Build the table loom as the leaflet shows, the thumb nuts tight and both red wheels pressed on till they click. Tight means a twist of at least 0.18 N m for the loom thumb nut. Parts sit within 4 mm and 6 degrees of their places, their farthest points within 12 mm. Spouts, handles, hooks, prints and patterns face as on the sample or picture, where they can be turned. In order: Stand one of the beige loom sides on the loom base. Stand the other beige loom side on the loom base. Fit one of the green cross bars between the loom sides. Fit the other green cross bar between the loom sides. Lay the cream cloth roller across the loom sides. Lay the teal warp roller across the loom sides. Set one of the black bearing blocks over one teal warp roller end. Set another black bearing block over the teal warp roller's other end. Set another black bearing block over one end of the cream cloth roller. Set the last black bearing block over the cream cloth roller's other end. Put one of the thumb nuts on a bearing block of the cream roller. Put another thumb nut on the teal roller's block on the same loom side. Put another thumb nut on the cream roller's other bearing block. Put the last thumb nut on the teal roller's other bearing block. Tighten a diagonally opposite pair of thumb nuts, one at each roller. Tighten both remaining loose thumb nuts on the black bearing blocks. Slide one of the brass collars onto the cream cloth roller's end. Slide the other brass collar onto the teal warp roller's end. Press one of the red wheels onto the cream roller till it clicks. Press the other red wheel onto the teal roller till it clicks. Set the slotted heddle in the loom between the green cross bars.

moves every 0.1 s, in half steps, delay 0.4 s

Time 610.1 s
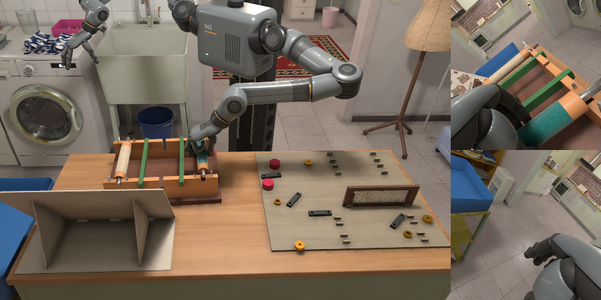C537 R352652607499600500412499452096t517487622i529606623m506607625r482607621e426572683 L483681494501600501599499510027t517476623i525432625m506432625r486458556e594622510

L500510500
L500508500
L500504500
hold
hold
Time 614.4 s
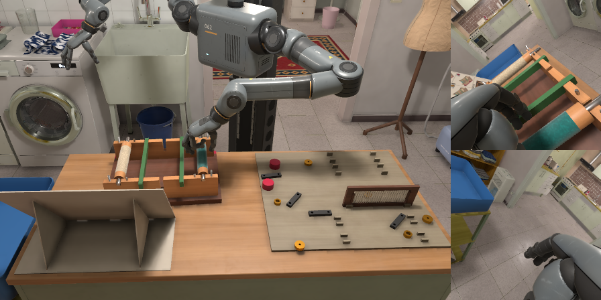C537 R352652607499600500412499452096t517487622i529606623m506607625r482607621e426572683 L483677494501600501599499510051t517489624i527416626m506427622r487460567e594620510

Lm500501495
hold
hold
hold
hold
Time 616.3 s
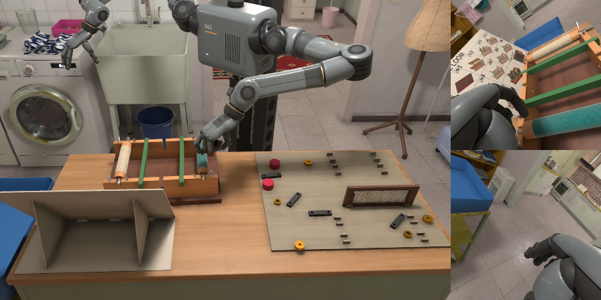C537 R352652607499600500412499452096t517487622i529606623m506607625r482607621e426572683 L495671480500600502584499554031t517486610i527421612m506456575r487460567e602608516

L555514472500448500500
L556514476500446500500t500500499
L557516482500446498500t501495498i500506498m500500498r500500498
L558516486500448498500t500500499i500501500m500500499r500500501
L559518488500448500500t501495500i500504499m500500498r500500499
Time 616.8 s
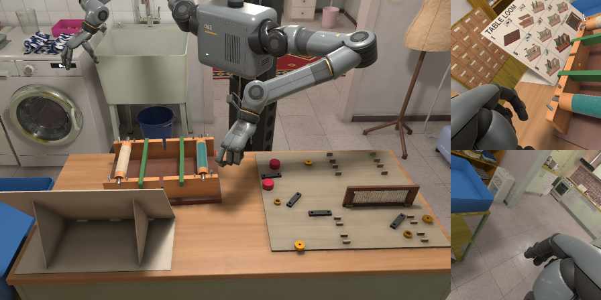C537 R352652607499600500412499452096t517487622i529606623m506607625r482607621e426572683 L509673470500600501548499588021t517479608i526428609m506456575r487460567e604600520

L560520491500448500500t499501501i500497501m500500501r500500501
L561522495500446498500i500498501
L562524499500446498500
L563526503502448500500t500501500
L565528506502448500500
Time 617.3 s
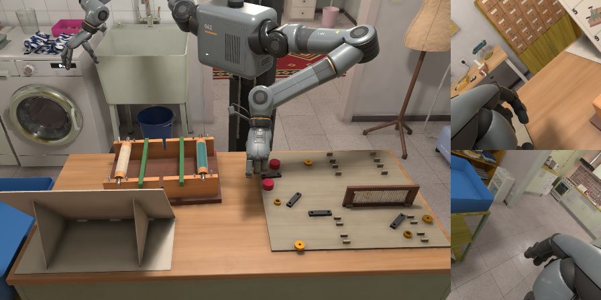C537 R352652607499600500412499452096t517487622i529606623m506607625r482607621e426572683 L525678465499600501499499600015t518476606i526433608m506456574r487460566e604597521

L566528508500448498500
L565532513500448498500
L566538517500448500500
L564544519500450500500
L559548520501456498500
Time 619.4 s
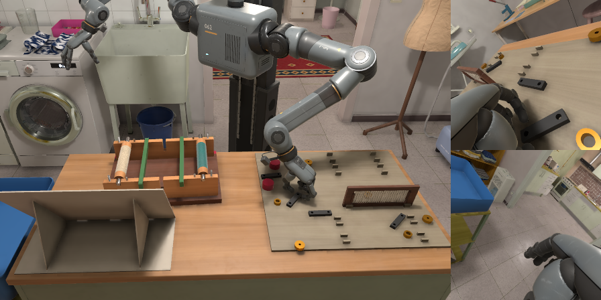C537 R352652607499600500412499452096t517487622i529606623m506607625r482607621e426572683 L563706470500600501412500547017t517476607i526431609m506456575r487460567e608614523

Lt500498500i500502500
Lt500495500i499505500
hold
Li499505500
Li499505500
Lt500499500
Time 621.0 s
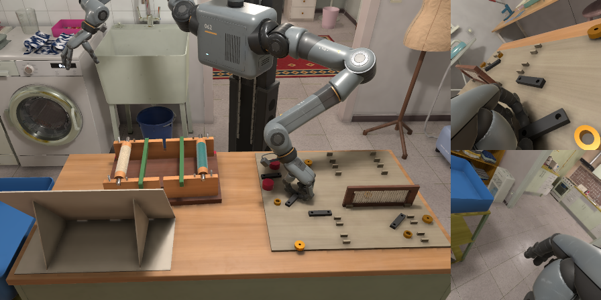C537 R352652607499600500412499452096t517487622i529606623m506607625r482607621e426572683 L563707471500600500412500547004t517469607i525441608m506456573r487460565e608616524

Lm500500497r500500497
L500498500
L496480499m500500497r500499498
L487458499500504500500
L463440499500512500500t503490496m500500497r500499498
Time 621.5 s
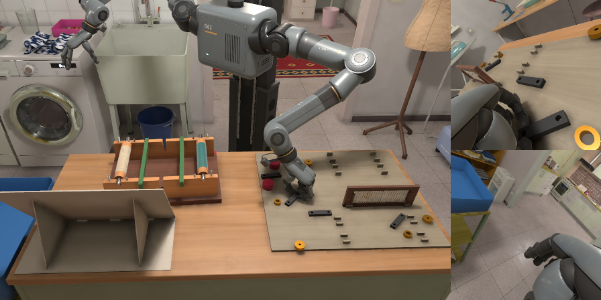C537 R352652607499600500412499452096t517487622i529606623m506607625r482607621e426572683 L563707471500600500412500547004t516469607i525442609m506456569r487460560e608616524

L435430497500520500500
L415432496500526500500
L403442497500528500500m500499499r500499499
L398450496500530498500
L396454495498532499500
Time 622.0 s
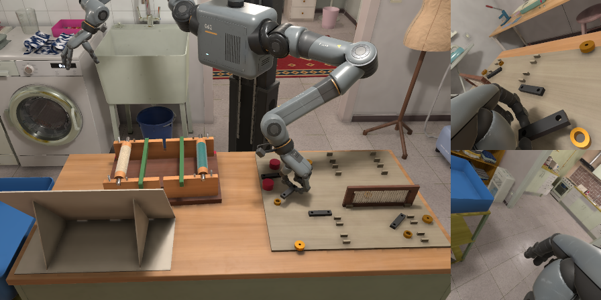C537 R352652607499600500412499452096t517487622i529606623m506607625r482607621e426572683 L559699470500600500414500551003t516469607i525442609m506456565r487459558e608610523

L394458495498532500500
L392462498500534502500
L390468498500534500500e434534459
L390472496498534500500
L396480495498532500500
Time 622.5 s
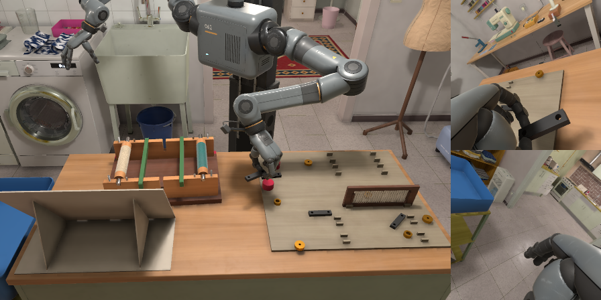C537 R352652607499600500412499452096t517487622i529606623m506607625r482607621e426572683 L530682469501600499433501574004t517469607i525442609m506455563r486458556e600622515

L406490496498528500500
L432502498499520502500
L461512499500512502500
L485510499500506502500
L498504500
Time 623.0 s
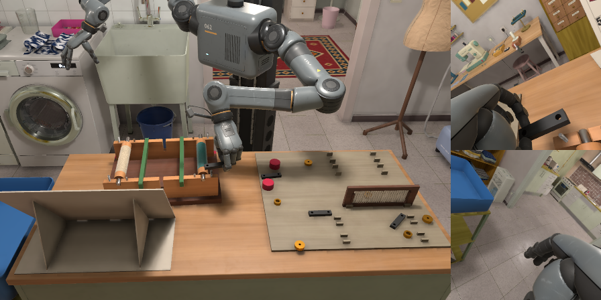C537 R352652607499600500412499452096t517487622i529606623m506607625r482607621e426572683 L500674468501600498460502591004t517469607i525442609m506455563r486458556e582632505

hold
hold
L504506499498502500500
L506512500496506499500
L504510501496504499500
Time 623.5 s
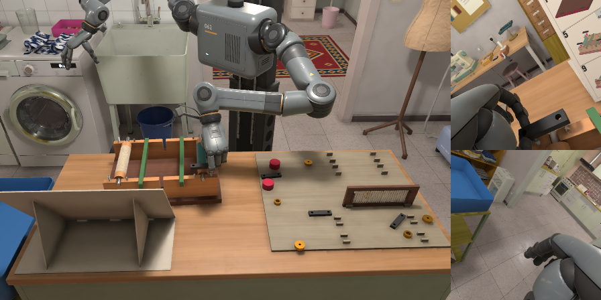C537 R352652607499600500412499452096t517487622i529606623m506607625r482607621e426572683 L492676468500600498467502594004t517469607i525442609m506455563r486458556e574635502

hold
hold
hold
L500502500
L500504498
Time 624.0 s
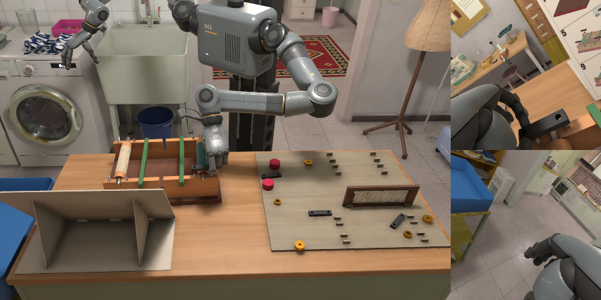C537 R352652607499600500412499452096t517487622i529606623m506607625r482607621e426572683 L493678468500600496470504595004t517469607i525442609m506455563r486458556e576635503

L500506498
L500506500
L500506500
L500506500
L500508500
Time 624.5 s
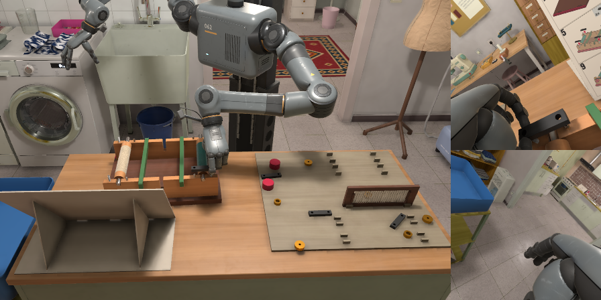C537 R352652607499600500412499452096t517487622i529606623m506607625r482607621e426572683 L493679468500600496470504595004t517469607i525442609m506455563r486458556e576635503

L500510500
L500510500
L500508500
L500508500
L500510500
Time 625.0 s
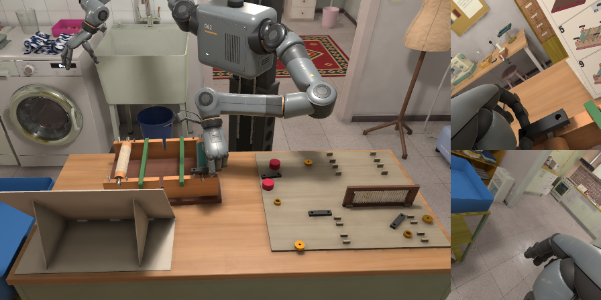C537 R352652607499600500412499452096t517487622i529606623m506607625r482607621e426572683 L493681468500600496470504595004t517469607i525442609m506455563r486458556e576636503

L500510500
L500510500
L500510500
L500510500e500496498
L500506502
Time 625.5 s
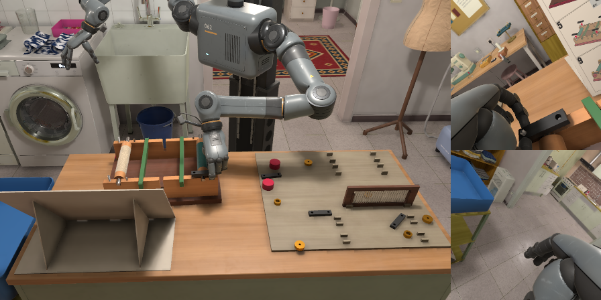C537 R352652607499600500412499452096t517487622i529606623m506607625r482607621e426572683 L493683468500600496470504595004t517469607i525442609m506455563r486458556e575637504

L500500500i499511494
hold
hold
hold
hold
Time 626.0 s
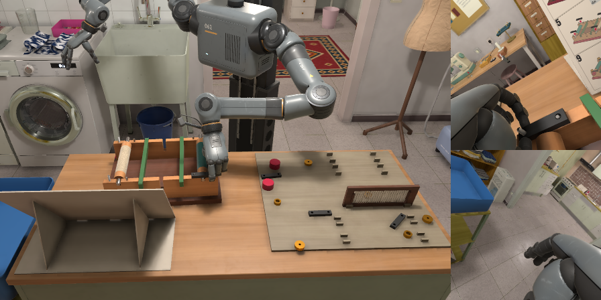C537 R352652607499600500412499452096t517487622i529606623m506607625r482607621e426572683 L493685468500600496470504595004t517469607i525442609m506455563r486458556e575637504

hold
Lt502494498i500507496
Lt501499499i500502499
L500498502t500501500i500499500
Lt500502500i500498500
Lt500502500i500498500
Lt500503500i500498500
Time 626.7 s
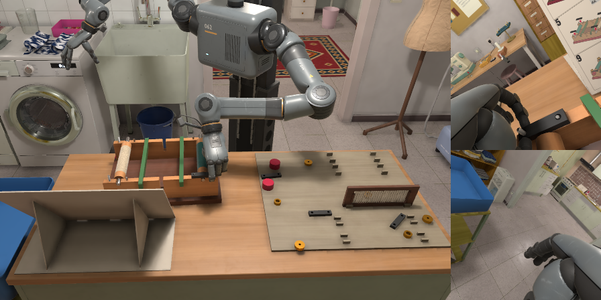C537 R352652607499600500412499452096t517487622i529606623m506607625r482607621e426572683 L493685468500600496470504595004t517469607i525442609m506455563r486458556e575637504

Lt500506500i501492500m500501503r500501503
Li501492500m500501507r500501505
Lm500502507r500501505
Lm500501507r500501506
Lm500500505r500501505
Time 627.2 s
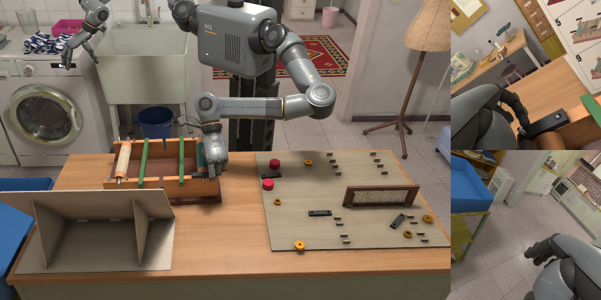C537 R352652607499600500412499452096t517487622i529606623m506607625r482607621e426572683 L493685468500600496470504595009t517472607i525439609m506455563r486458556e575637504

Lm500499504r500501505
L500498500
L500494500
L502490500
L510480498
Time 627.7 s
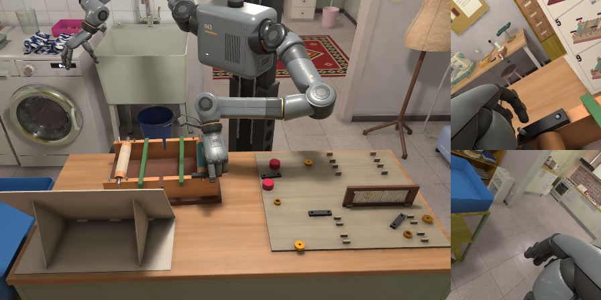C537 R352652607499600500412499452096t517487622i529606623m506607625r482607621e426572683 L493685468500600496470504595016t517477607i526431609m506457573r487460565e575637504

L523472494
L550476487502502500500
L580488480
L599498477502502500500
L608504477502504500500
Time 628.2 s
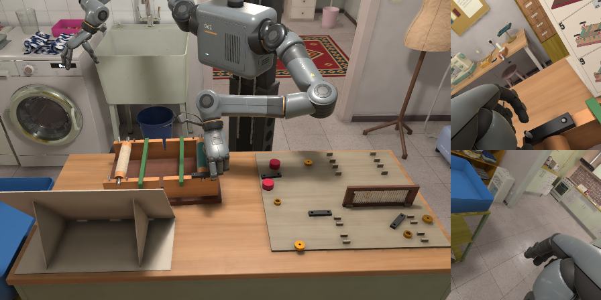C537 R352652607499600500412499452096t517487622i529606623m506607625r482607621e426572683 L493682467500600496470504595017t517477607i526431609m506456575r487460567e576635504

L607508475500504502500
L605512476500504502500
L605516476502502500500
L605518474502502500500
L603522475502504500500
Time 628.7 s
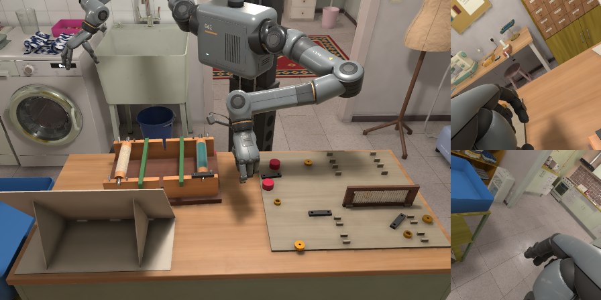C537 R352652607499600500412499452096t517487622i529606623m506607625r482607621e426572683 L518680462500600497472503596017t517477607i526431609m506456575r487460567e596621511

L603528475
L603534475500502502500e485450516
L599542475502504501500
L583548479
L568552485
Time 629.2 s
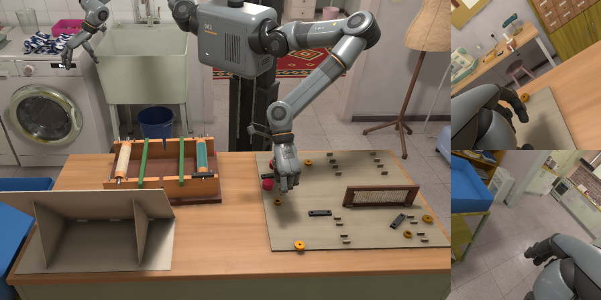C537 R352652607499600500412499452096t517487622i529606623m506607625r482607621e426572683 L547685455500600499475501597017t517477607i526431609m506456575r487460567e603588523

L539546492
L516532498
L504514499
L500504500
hold
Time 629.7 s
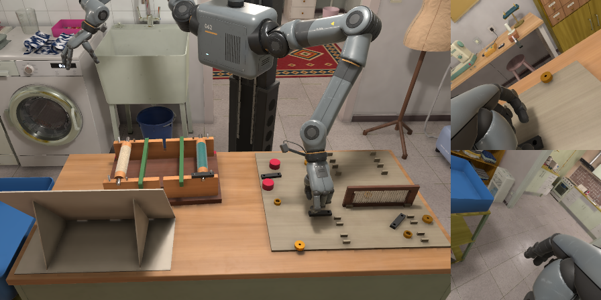C537 R352652607499600500412499452096t517487622i529606623m506607625r482607621e426572683 L570698450499600501477499597017t517477607i526431609m506456575r487460567e602584525

L500500500500502500500
hold
L500500500500500500500
L498502500
L498516499
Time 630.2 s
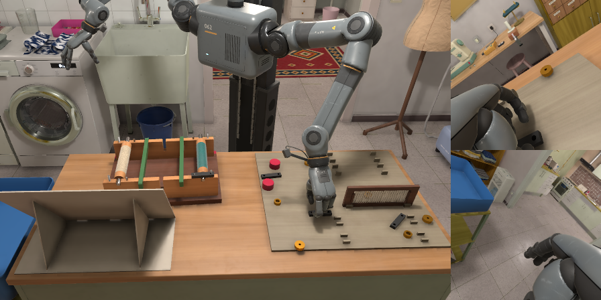C537 R352652607499600500412499452096t517487622i529606623m506607625r482607621e426572683 L571701450499600501477499597017t517477607i526431609m506456575r487460567e604588524

L500526498500498498500
L502526500
L500522500
L500516500
L500508500
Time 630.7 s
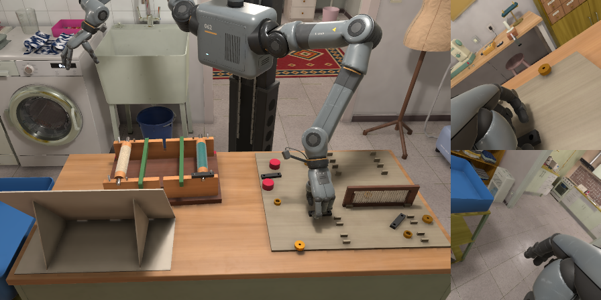C537 R352652607499600500412499452096t517487622i529606623m506607625r482607621e426572683 L571703450500600501477499597017t517477607i526431609m506456575r487460567e604590524

hold
Li500499500
hold
hold
Lt501497500i500503500
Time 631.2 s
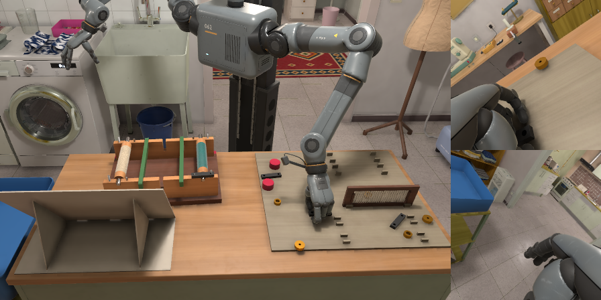C537 R352652607499600500412499452096t517487622i529606623m506607625r482607621e426572683 L571707450500600500477500597017t517477607i526432609m506456575r487460567e606596523

L500502500t501496500i500504500
Li500504500
Lt500497501i500504501
Li500504501
Lt500498500i500504500
Lt500497500i500505500
Lt500497500i500505500
Lt500497500i500505500
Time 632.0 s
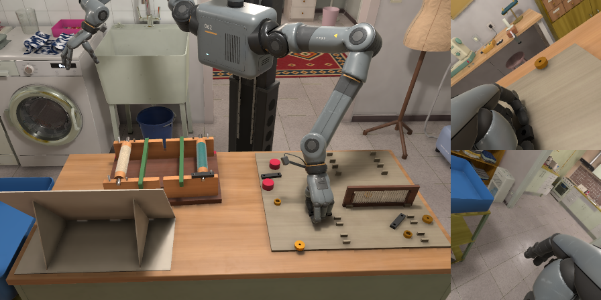C537 R352652607499600500412499452096t517487622i529606623m506607625r482607621e426572683 L571707450500600500477500597011t517473607i526435608m506456575r487460567e606596523

Lt500501500i500501500
Lt501497498i500503497m500500499r500500498
Lt501493497i499507496m500500497r500500497
Lt501490496i499509495
Li499508496m500500497r500500497
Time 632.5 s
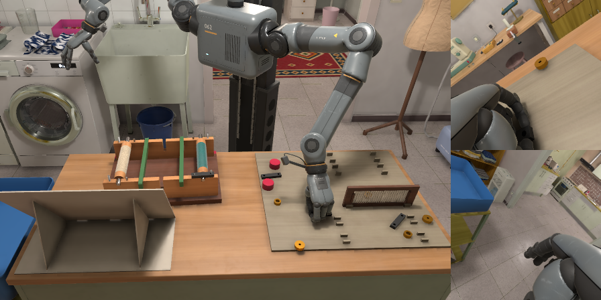C537 R352652607499600500412499452096t517487622i529606623m506607625r482607621e426572683 L571707450500600500477500597005t517470608i525441609m506456575r487460567e606596523

Lt501490497i499510496m500500497r500500497
Lt502490497i499510495m500500497
Lm500500497r500500497
L499496502500502500500
L495476505500506500500m500500497r500500497
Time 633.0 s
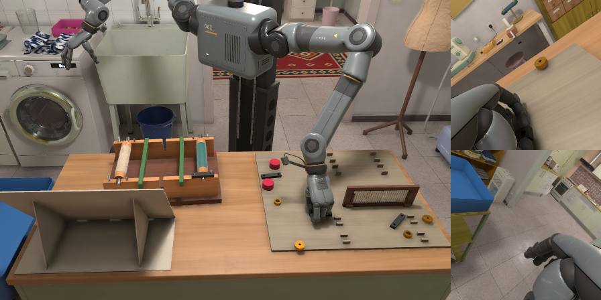C537 R352652607499600500412499452096t517487622i529606623m506607625r482607621e426572683 L571707450500600500477500597004t517469606i525442608m506456572r487460564e606596523

L486456510500516500500
L468446522500532500500
L455448536500544500500m500500497r500499499
L452456541500548500500
L450462539500552502500
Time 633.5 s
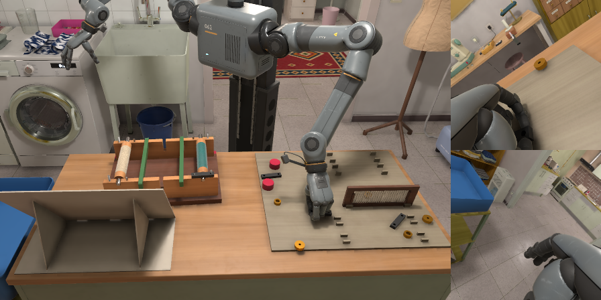C537 R352652607499600500412499452096t517487622i529606623m506607625r482607621e426572683 L571706450500600500478500598004t517469607i525442609m506456568r487460560e605593524

L450468539500552502500m500499499r500499499
L452470541500552502500
L452472541500552502500
L452474541500550500500
L448478542502552500500
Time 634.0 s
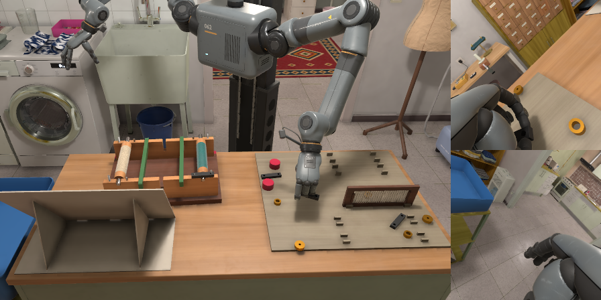C537 R352652607499600500412499452096t517487622i529606623m506607625r482607621e426572683 L559692459500600500518500598004t517469607i525442609m506456564r487459558e600577528

L448478540502552500500
L448478538500552502500
L448478540500552502500
L447478542500552502500
L448480542500552500500
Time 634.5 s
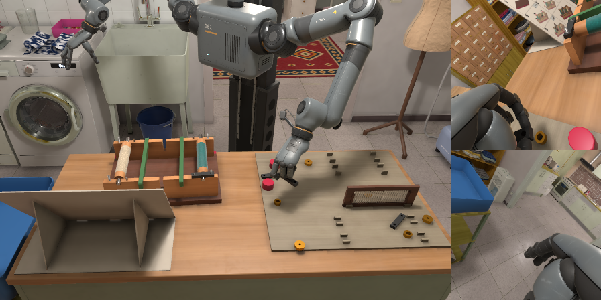C537 R352652607499600500412499452096t517487622i529606623m506607625r482607621e426572683 L546685471500600500562500578004t517469607i525442609m506455563r487458557e606577536

L450480541500552500500
L450482539500552500500
L448484540500552502500
L448484542500550502500
L450484541500550500500
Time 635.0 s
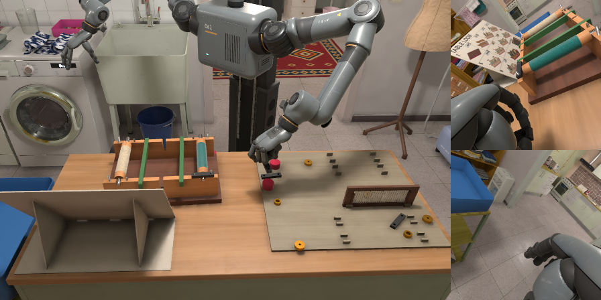C537 R352652607499600500412499452096t517487622i529606623m506607625r482607621e426572683 L532679482499600500592501539004t517469607i525442609m506455563r487458557e609582537

L450486541500552500500
L448488542500552500500
L448488542500550500500
L448488542502550500500
L450490541502552500500
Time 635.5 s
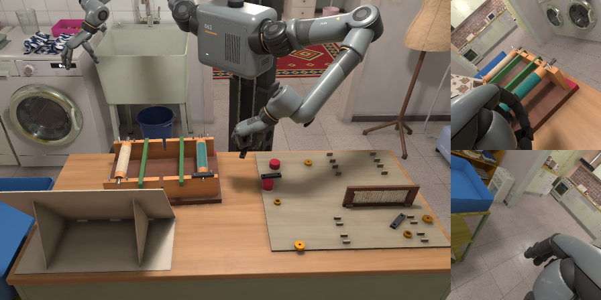C537 R352652607499600500412499452096t517487622i529606623m506607625r482607621e426572683 L518674493499600500600501491004t517469607i525442609m506455563r487458557e607586529

L450492541500552502500
L448496542500550502500
L449498544500550500500e437526446
L451502543500550500500e432522449
L452508539498548500500
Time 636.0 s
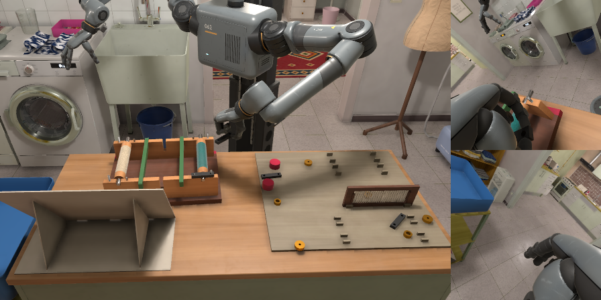C537 R352652607499600500412499452096t517487622i529606623m506607625r482607621e426572683 L504671505499600501583502444004t517469607i525442609m506455563r487458557e598593516

L457514535500542500500
L471522526500530500500
L485524514500518502500
L495514505
L500504502
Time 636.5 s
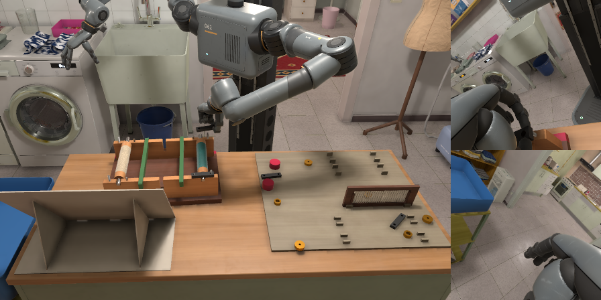C537 R352652607499600500412499452096t517487622i529606623m506607625r482607621e426572683 L491672516499600502547502412004t517469607i525442609m506455563r487458557e581600502

hold
hold
L500504500504500499500
L502510501508500498500
L502512501508500498500
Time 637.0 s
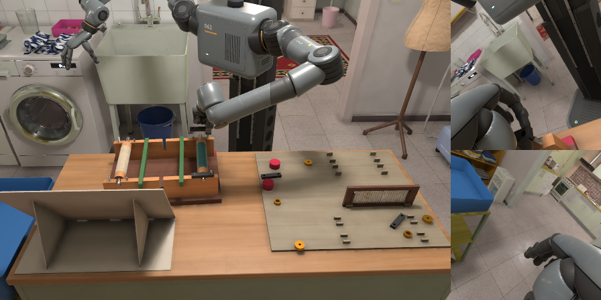C537 R352652607499600500412499452096t517487622i529606623m506607625r482607621e426572683 L486676520499600502532503405004t517469607i525442609m506455563r487458557e573604498

L502508500508500498500
hold
hold
hold
L500502500t503490496i499511493r500499500
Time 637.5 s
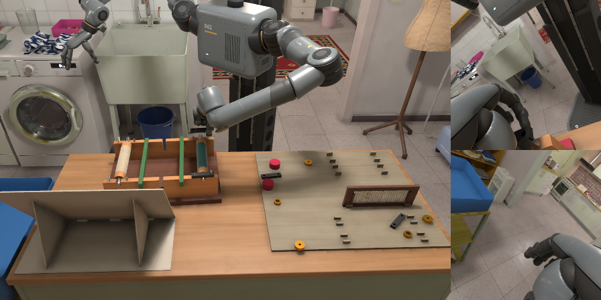C537 R352652607499600500412499452096t517487622i529606623m506607625r482607621e426572683 L487678520500600506533506406004t517469607i525442609m506455563r487458557e573606497

L500504500502500501500
L500506500
L500504500
L500504500
L500508500
L500510500
